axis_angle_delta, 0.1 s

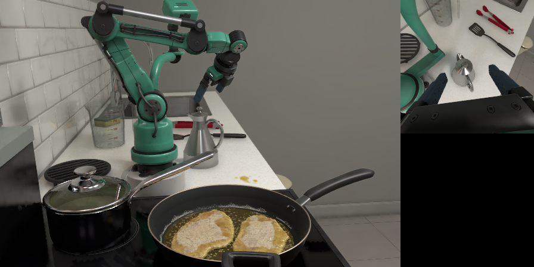R 123 146 204, -41 53 -74, 63 76 19, 76. Camera 202 -867 368, -10 96 -26, 99 10 -2

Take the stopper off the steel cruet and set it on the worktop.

position: -0.7 0.1 -0.1; rotation: -0.04 0.74 -0.67 11.9
